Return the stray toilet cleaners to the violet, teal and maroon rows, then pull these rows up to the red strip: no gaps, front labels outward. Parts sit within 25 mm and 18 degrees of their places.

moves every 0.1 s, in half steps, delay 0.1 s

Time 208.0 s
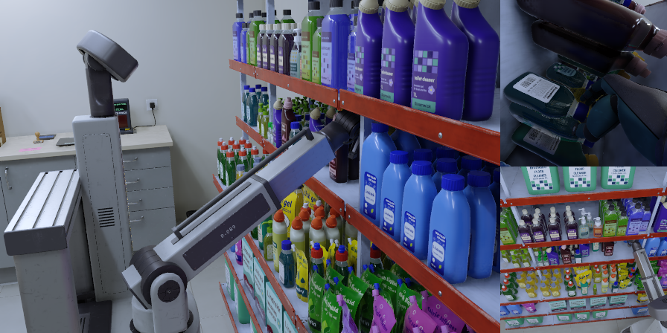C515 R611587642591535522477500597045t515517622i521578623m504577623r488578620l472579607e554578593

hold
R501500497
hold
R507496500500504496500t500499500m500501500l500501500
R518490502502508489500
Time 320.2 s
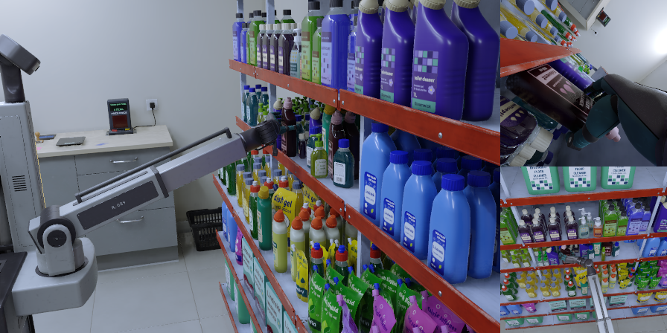C515 R540592739581500559441500581084t515499622i521600620m504595623r487595619l472592603e495596678

Ri500497501l500502499
Ri500502499m500499500l500497501
Ri500503499l500499500
Ri500499500l500504498
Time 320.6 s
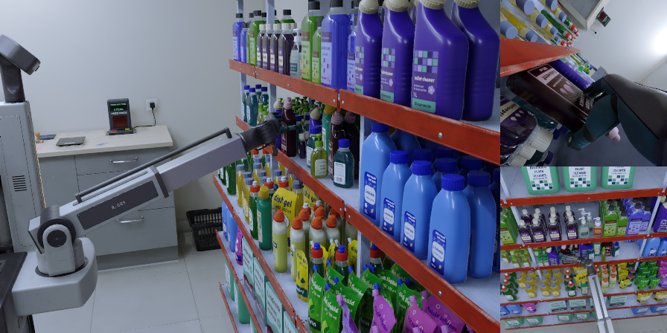C515 R540592739581500559441500581083t515499622i521599620m504596623r487595619l472594602e495596678

Ri500497501l500506497
Ri500501500
hold
Ri500501500
Ri500496501
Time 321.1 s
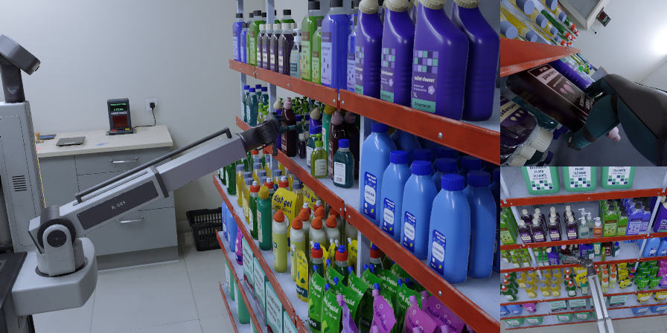C515 R540592739581500559441500581083t515499622i521598621m504596623r487595619l472600599e495596678

hold
Ri500496501
hold
Rt500507500i500499500m500497500r500498501l500504498
Rt500521500i500493501m500494500r500496501
Rt501533497i499486502m500490500r500495501l500502499
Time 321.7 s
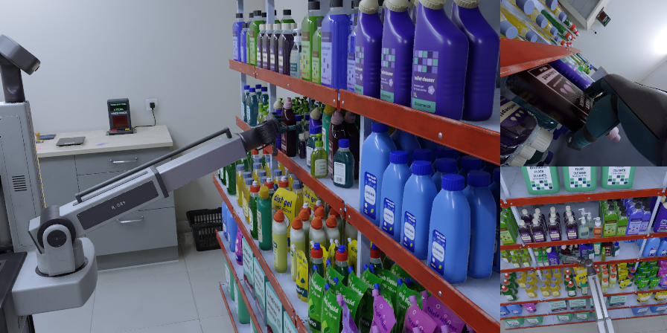C515 R540592739581500559441500581079t515501622i521596621m504595623r487595619l472602598e495596678

Rt502533496i499484502m500488500l500498501
R502496499i499483502r501494501
R502490499t502534494i500479502m500483499
R501488497l500501499
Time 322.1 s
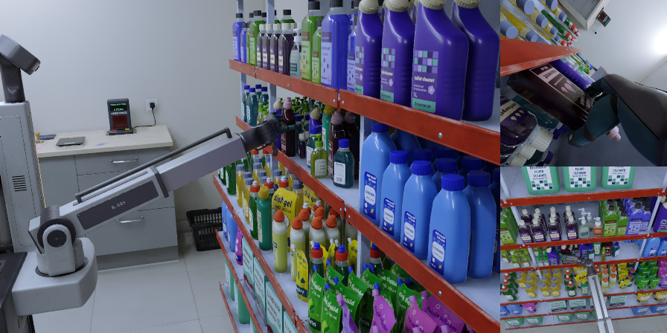C515 R540591739581500559441500581076t517504622i521595621m504595623r487595620l472601598e495595678

Rt499534494l500502499
Rt496535494i499479502r500496500
hold
R501496497t494534494l500499501
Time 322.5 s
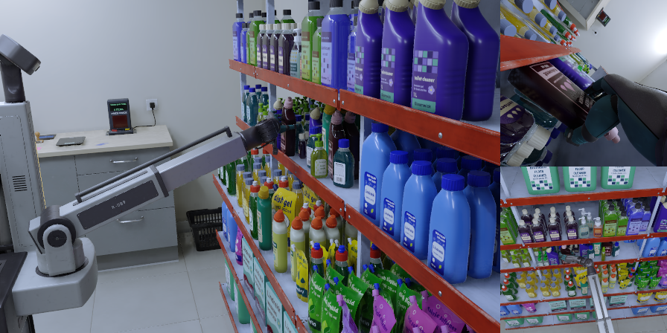C515 R540590739581500559441500581075t519504622i521595622m504594623r488594620l472603597e495595678

R501484497m501484499r500495500l500498501
R501466497
R497460492
R495462484500502500500t495535494r500493501l500501499
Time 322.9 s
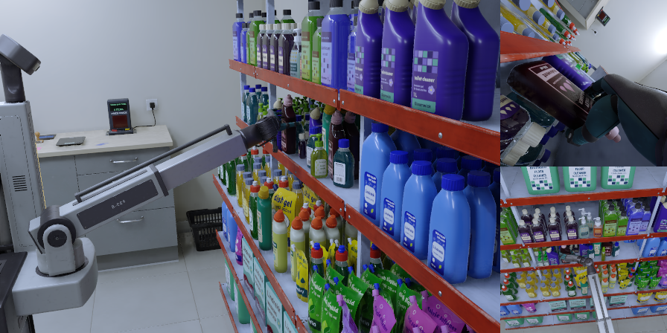C515 R541586739581500559441500581075t518504622i521595622m505595623r488594619l472601598e495590678

R490472466
R482486443497502499500
R477494424
R473496410497500499500
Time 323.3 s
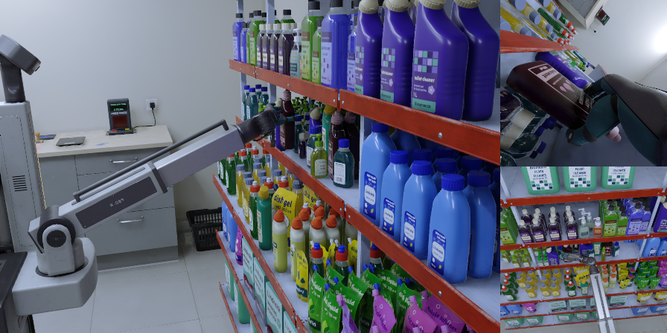C515 R537582727582501558442501582075t517504622i521595622m505595623r488594619l472602597e490587668

R478498404498498501500
R490498399500496500500t495535493i500479502r501494501l500501500
R499498398
R505498397
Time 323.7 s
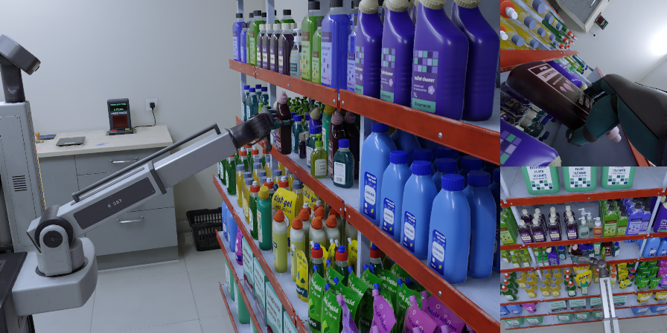C515 R534582708580501559441502580075t516504622i522595622m505595623r488594620l472603597e487587649

R509498399t495534494r500494501l500499501
R511498400l500498501
R513496399
R516496399
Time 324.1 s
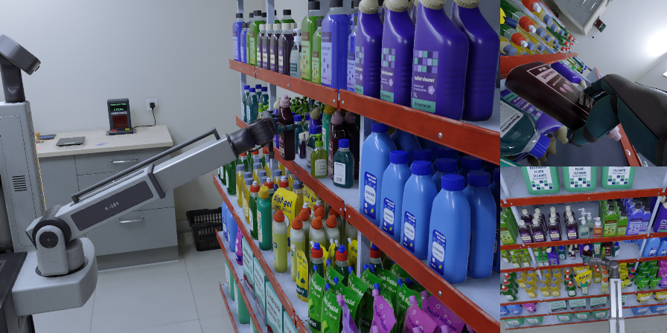C515 R535582686580501560440502580075t515504622i522595622m505595623r488595620l472602598e489587630

R518498400t497535494i499480502r500494501l500501499
R521498400500502500500
R525498403500504500500
R532498406500506500500
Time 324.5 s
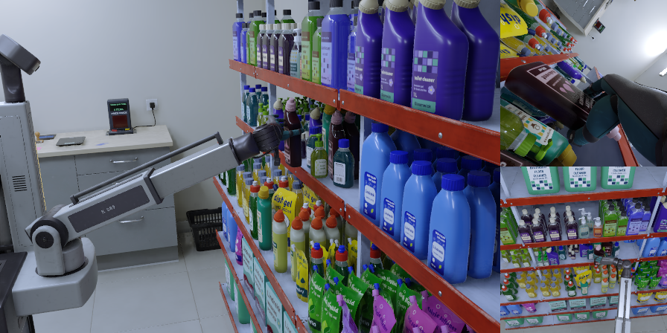C515 R539582664581501559441502581075t515504622i522595622m505595623r488595620l472602598e493587611

R540498415500506500500
R548498431500506500500
R553498449500506500500t498535494i498480502r500495500l500501500
R553498468
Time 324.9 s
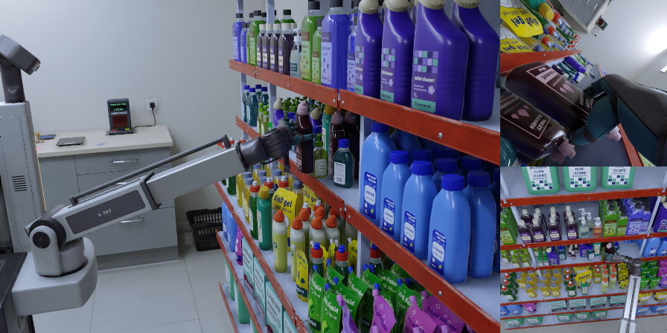C515 R549582647583502556444502583075t515504622i522594622m505595623r488595620l472602597e501587598

R546498487
R538498499t499535494r500494501l500498501
R525498505
hold
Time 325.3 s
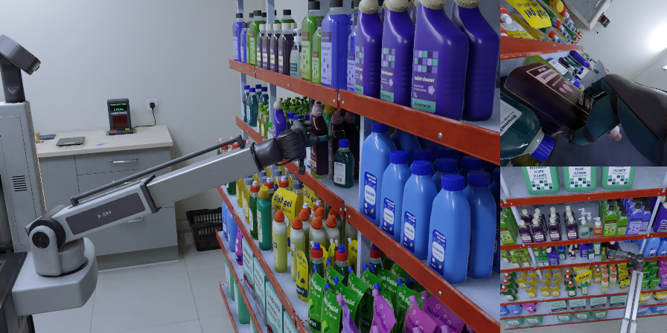C515 R558582644584502555445502584075t515504622i522594622m505595623r488595619l472602598e509586597

Rl500501499
hold
hold
hold
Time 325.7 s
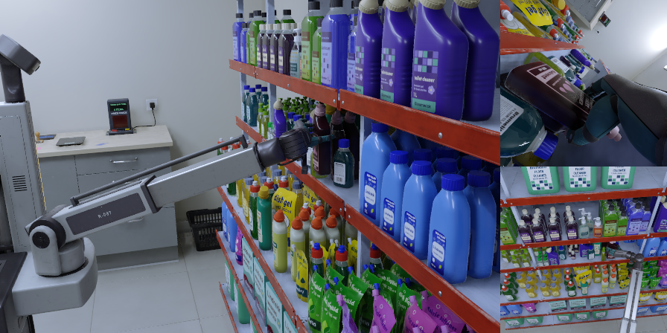C515 R559582645584502555445502584075t516504623i522594622m505595623r488594620l471603597e509586597

hold
R498496501
hold
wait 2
R507504503499498503500
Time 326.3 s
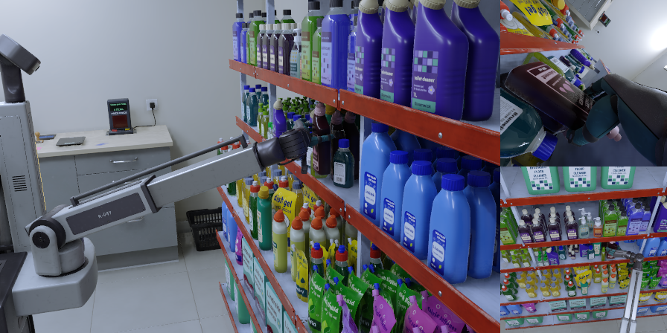C515 R559582645584502555445502584075t516504623i522594622m505595623r488594620l471603597e509586597

R513514506498498504500
R509524503
R502530499498500501500
R498530497
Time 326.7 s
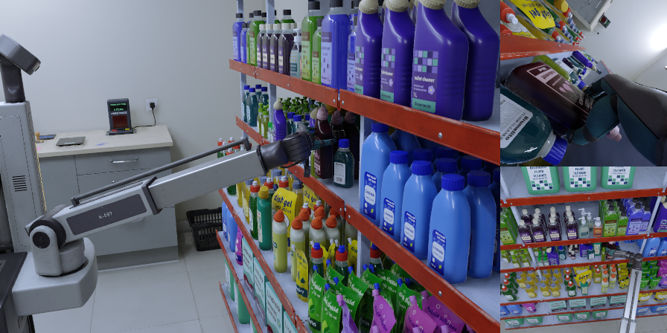C515 R560589645583504555444503583075t516504623i522594622m505595623r488594620l471603597e511590598

R497526499499500503500
R500514500
R500504500t499527497i499485502m500488500r500496500
Rt500509500i500495501m500496500r500499500
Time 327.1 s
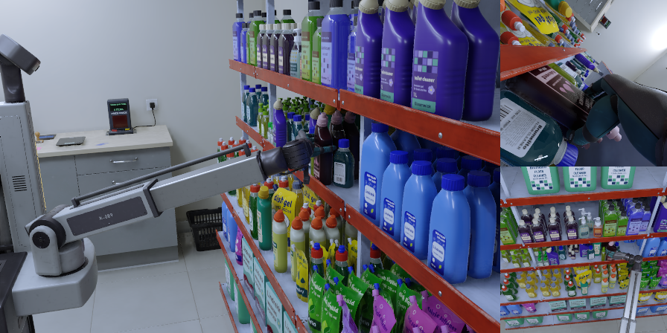C515 R560591645583505555444502583076t515503623i521594622m504595623r488594620l471603597e511593598

Rt501500500i501500500m501500500r500501500
Rt501500500i500501500m500501500l500501499
Rt500501500i500501500m500502500r500501500l500502499
Rt500501500i500502500m500502500r500502500l500502499
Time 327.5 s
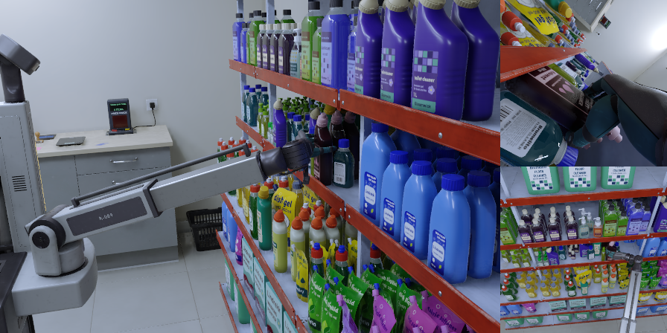C515 R560592645583505555444502583081t516500622i522596621m505596623r488596620l471604596e511593598

Rt500499500i500503499m500504500r500504500l500503498
Rt500494500i500506498m500506500r500507500l500506495
Rt499489499i500508497m500509499r500507500l500509493
Rt499491500i500506498m500507500r500504500
Rt499495500i500502499m499503500r500504500
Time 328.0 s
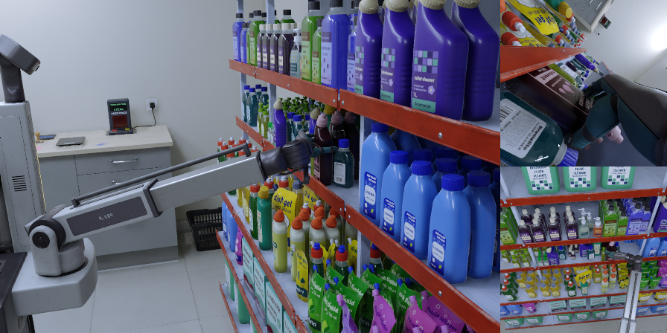C515 R560592645583505555444502583093t515493622i522603619m505603622r488603620l471612591e511593598

Ri500499500m499499500r500501500l501500500
Rt500501500l500498501
Rl500498502
Rr500499500l500498502
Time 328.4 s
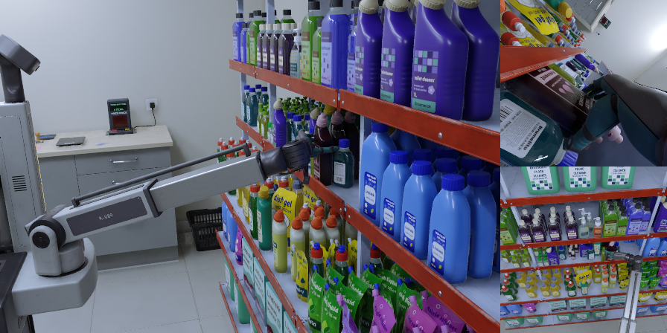C515 R560592645583505555444502583093t515490622i522602619m504604622r488604620l471612591e511593598

Rt500501500l500498502
Rl500497502
Rt500501500l500497502
Rl500497502
Rl500498502
Rl500498502
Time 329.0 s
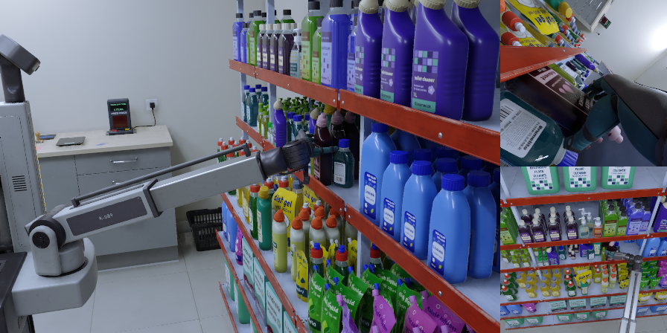C515 R560592645583505555444502583093t515492622i522602619m504604622r488604620l472608594e511593598

Rl500498502
R503502501l500497502
Rl500497502
Rl500497502
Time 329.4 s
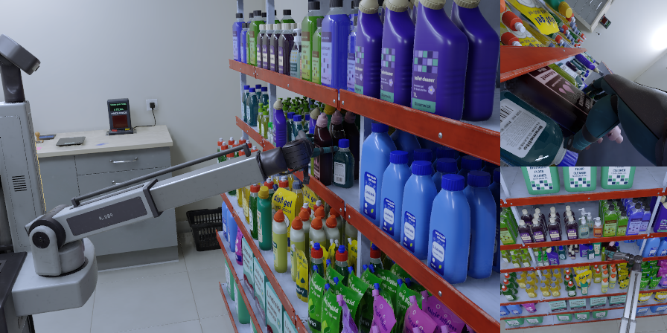C515 R560592645583505555444502583093t514492622i522602619m504604622r488604620l472604597e511593598

Rl500498502
Rt501500500l500498501
R492500495500504500500l500498501
R475500490500512500500
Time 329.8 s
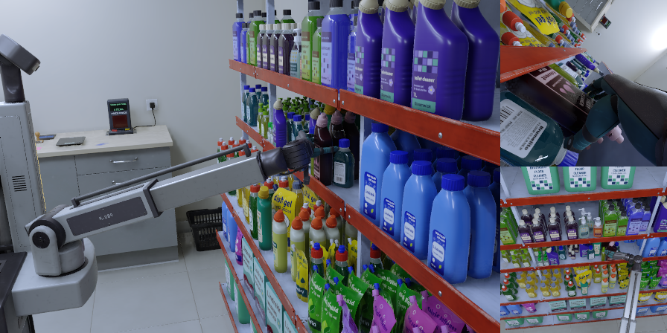C515 R559592645585505553447502585093t515492622i522602619m504604622r488604620l472601598e510593598

R460500493500518500500l500499501
R453498502500522500500l500499501
R453500519500524500500
R450500540500522500500
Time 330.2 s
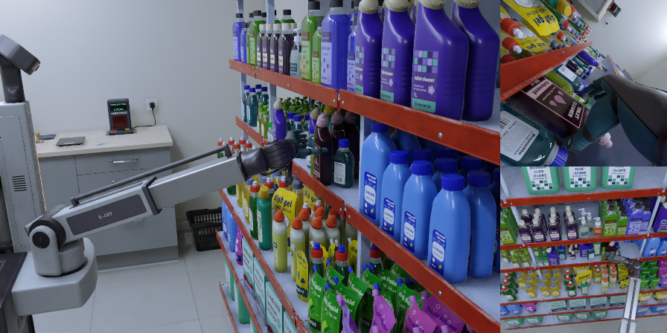C515 R550592645592505540460502592093t515492622i522602619m504604622r488604620l472600599e492594603

R453500564500518500500
R460500585500514500500l500501500
R468500597500510500500
R473500601500506500500
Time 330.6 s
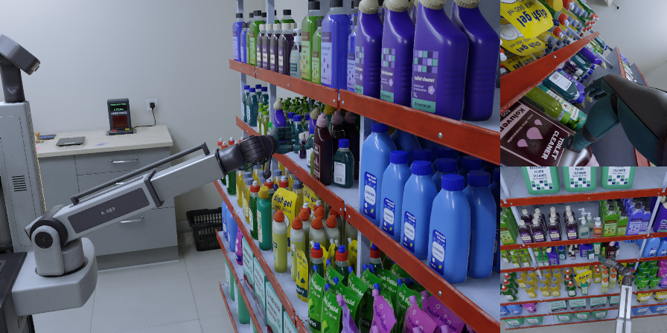C515 R541592662596505529471502596093t515492622i522602619m504604622r488604620l472600599e478595621

R479500600
R482502600
R482502600
R482500600
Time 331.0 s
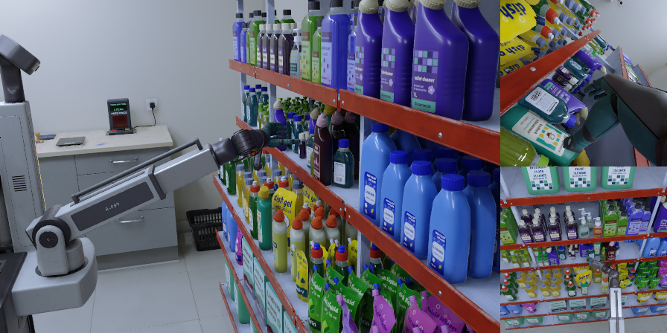C515 R535592688596505528472502596093t515492622i522602619m504604622r488604620l472601599e473595641

R480500598
R480500598500498500500
R480500598
R480500598499498503500
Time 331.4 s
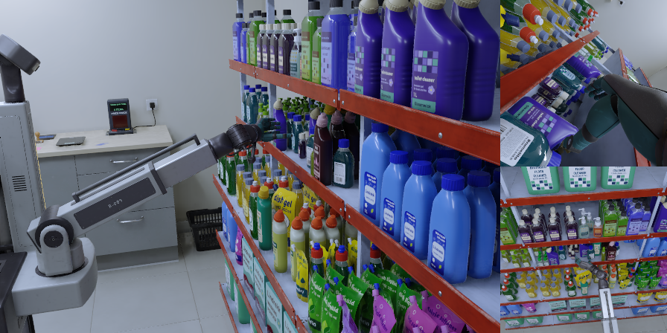C515 R531592711596505528472502596093t515492622i522602619m504604622r488604620l472601599e470595660

R479500600499496506500t500498500i500502500m500502500r500502499l500502499
R478498598499496506500
R479498597498498508500t500496499i500503499m500504499r500504499l500503498
R482498597499498513500i500503499r500504499l500503498
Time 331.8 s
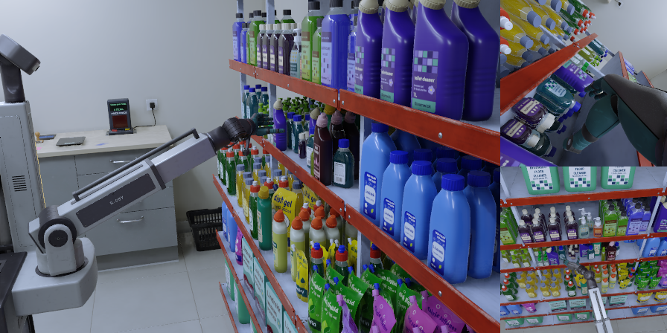C515 R526592733595511530470502595093t515489622i522605618m504607622r488607619l471603597e467593679

R485498595499500513500t500497499m500503499r500503499
R491500589498500511500t500497498i500504498m500503498r500503498l500503498
R496500579498502508500i500503498
R504500564499504506500t500497498i500502498m500502498r500502498l500502498
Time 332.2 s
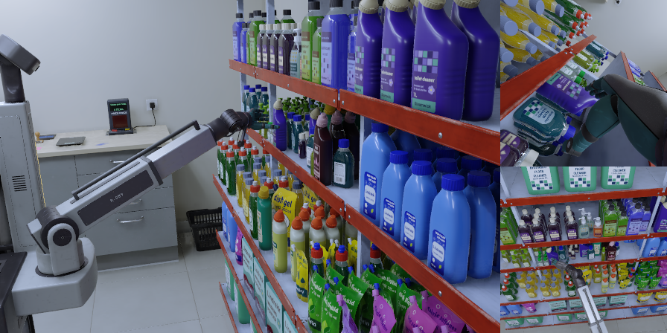C515 R524592751594518528471501596093t515486620i522609617m504610620r488610617l471606596e466589697

R507502543
R504502517501500502500
hold
R501498497500500500500
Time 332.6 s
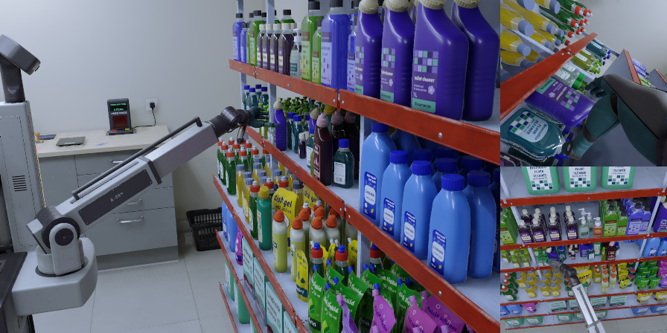C515 R524592757594520527472500596093t515484619i522609616m504611619r487611616l471607595e467588703

hold
hold
R509502513500502500500
R520502530501506502500
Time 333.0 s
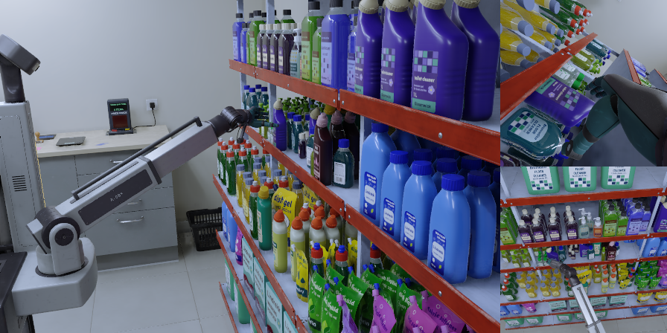C515 R525592758594520527473501596093t515484619i522609616m504611619r487611616l471607595e467588705

R527502535501510502500
R528504529501510502500
R529504519500510500500
R526502511500508500500
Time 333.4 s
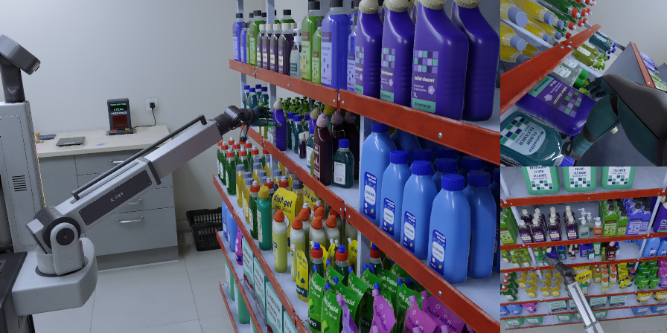C515 R531593765596520519481500598093t515484619i522609616m504611619r487611616l471607595e471589713

R515500505
R504500500
hold
Rt500503502i499497502m500498502r500499501l500493504
Rt500505503i499496503m500497503r500497502l500492505
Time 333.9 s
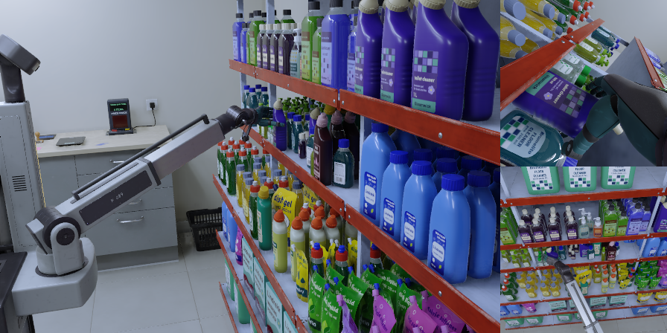C515 R532593766596521518482500598093t515485620i521608617m504610620r487611616l471604597e472589715

Rt500505503i500496503m500496503l500494504
Rt500505502i500494503m500495502r500496502
Rt500504501i500494502m500494501r500496502
Rt500503500m500494500l500499501
